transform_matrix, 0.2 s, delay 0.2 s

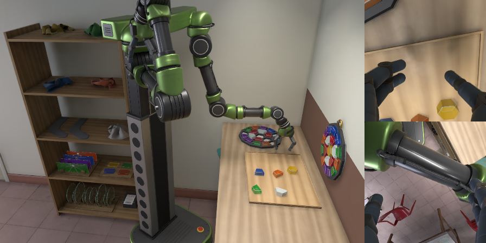R 232 -344 1566, 0 0 -100, 100 0 0, 126, tips 0 -75 146, 12 74 147, -12 74 147. L 513 494 879, 0 0 -100, 97 25 0, 59, tips 0 38 145, 12 -37 146, -12 -38 147. Base. Camera 981 -1061 1855, -56 69 -46, 78 62 -2
right matrix: 0.000 1.000 -0.004 0.232 1.000 0.000 0.000 -0.344 0.000 -0.004 -1.000 1.566; gripper: 0.126; thumb: 0.000 -0.075 0.146; index: 0.012 0.074 0.147; middle: -0.012 0.074 0.147
left matrix: -0.254 0.967 -0.004 0.513 0.967 0.254 0.002 0.494 0.003 -0.003 -1.000 0.879; gripper: 0.059; thumb: 0.000 0.038 0.145; index: 0.012 -0.037 0.146; middle: -0.012 -0.038 0.147
base: 0.000 0.000 0.000

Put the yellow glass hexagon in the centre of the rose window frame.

right matrix: 0.000 1.000 -0.003 0.232 1.000 0.000 0.000 -0.344 0.000 -0.003 -1.000 1.566
left matrix: -0.055 0.998 0.003 0.587 0.998 0.055 -0.004 0.414 -0.004 0.003 -1.000 0.872; thumb: 0.000 0.039 0.145; middle: -0.012 -0.037 0.146
